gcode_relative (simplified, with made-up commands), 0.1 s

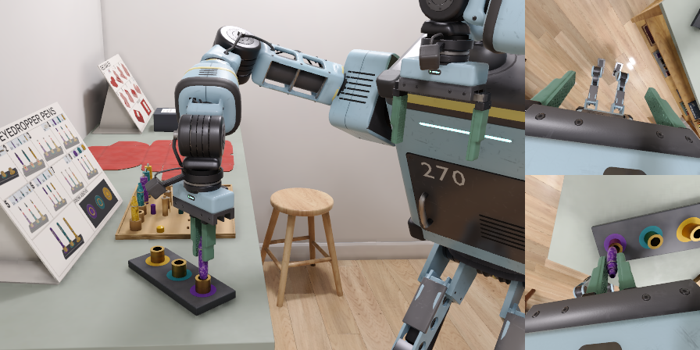R 558 -263 100, 0 0 -100, -1 -100 0, 16. L 363 41 326, 0 0 -100, 0 -100 0, 110. Base. Camera 1083 393 526, -68 -66 -32, -71 71 2

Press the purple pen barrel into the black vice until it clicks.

T1 G91 G1 X-1.0 Y-2.1 Z-1.0 A0.0 B0.0 C0.0 S0.2
